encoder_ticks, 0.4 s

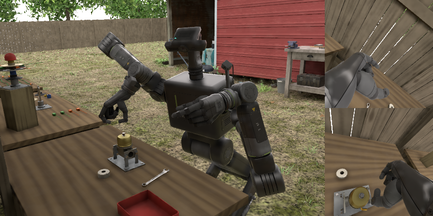R joints 149 20 -115 116 98 -87 133, 449 -85 1009, 10 10 -99, 70 -72 0, 16, tips 17 25 106, 17 68 107, 6 44 74, -10 40 66, -21 39 59. L joints 47 38 18 141 58 -93 96, 447 243 1123, 54 -80 -27, -84 -55 -5, 41, tips 15 -8 125, 15 -85 126, 6 -44 74, -10 -40 66, -21 -39 59. Torso joints 184. Base. Camera 1068 800 1378, -68 -68 -28, -70 71 -4
3744,2281,744,3363,3158,1055,3557,16,17,25,106,17,68,107,6,44,74,-10,40,66,-21,39,59,2586,2484,2251,3647,2707,995,3137,41,15,-8,125,15,-85,126,6,-44,74,-10,-40,66,-21,-39,59,184,0,0,2048

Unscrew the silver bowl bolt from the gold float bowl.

3725,2173,735,3249,3259,982,3563,10,17,29,107,18,64,108,6,44,74,-10,40,67,-21,39,60,2583,2483,2251,3647,2706,996,3136,41,15,-9,125,15,-85,126,6,-44,74,-10,-40,65,-21,-39,59,184,0,0,2048
